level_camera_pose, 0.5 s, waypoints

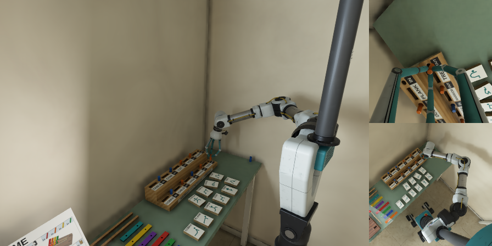R 183 763 1402, -16 98 11, -8 10 -99, 11, tips 0 -13 199, 10 5 199, -10 6 199. Base. Camera 847, 0 35 94, 100 0 0
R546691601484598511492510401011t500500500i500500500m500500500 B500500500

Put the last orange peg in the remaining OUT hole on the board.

R542693603484598511492510401000t500510497i487494495m514492494
